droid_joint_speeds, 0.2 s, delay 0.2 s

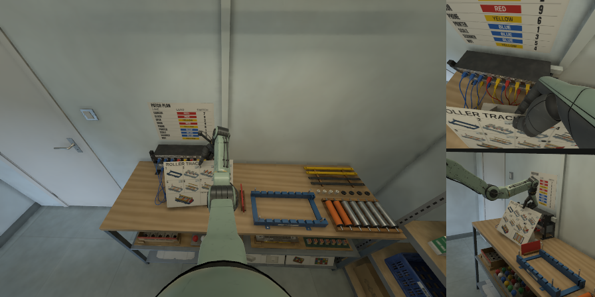R joints -1 49 55 21 -91 26, 774 138 271, -39 52 -76, 86 -8 -50, 0, tips 19 42 149, 23 61 150, 8 54 76, -14 52 68. Torso joints 824. Base. Head 0 41. Camera 114 0 963, 75 0 -66, 0 -100 0

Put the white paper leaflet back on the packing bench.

[0.00, 0.24, -0.04, 0.00, -0.19, 0.08, 0.95, 0.000, -0.032, 0.000, -0.005, 0.047, -0.001, 0.000, 0.000, 0.016, 0.000, -0.007, 0.017, 0.000, 0.000, 0.000, 0.00, 0.00, 0.00]
